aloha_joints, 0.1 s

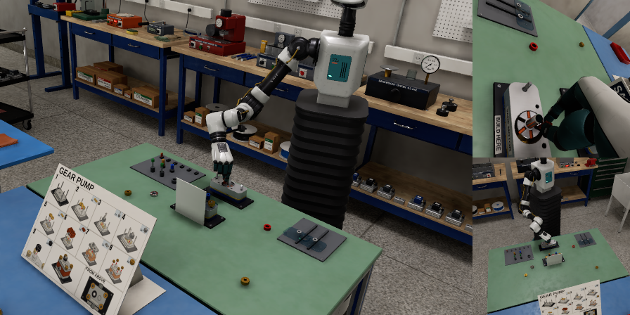R joints 12 32 91 54 -69 -33, 494 -349 85, 4 5 -100, 84 54 6, 0, tips 15 40 124, 16 54 125, 7 45 63, -10 42 56, -22 42 51. Torso joints 451. Base. Camera 2000 6 905, -89 -19 -43, -25 96 9
[0.214, 0.550, 1.590, 0.941, -1.207, -0.580, 0.00, 0.015, 0.040, 0.124, 0.016, 0.054, 0.125, 0.007, 0.045, 0.063, -0.010, 0.042, 0.056, -0.022, 0.042, 0.051, 0.451, 0.000, 0.000, 0.000]

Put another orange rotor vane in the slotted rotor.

[0.198, 0.557, 1.604, 0.947, -1.187, -0.569, 0.00, 0.017, 0.048, 0.122, 0.017, 0.046, 0.122, 0.007, 0.045, 0.063, -0.010, 0.043, 0.055, -0.021, 0.042, 0.051, 0.451, 0.000, 0.000, 0.000]
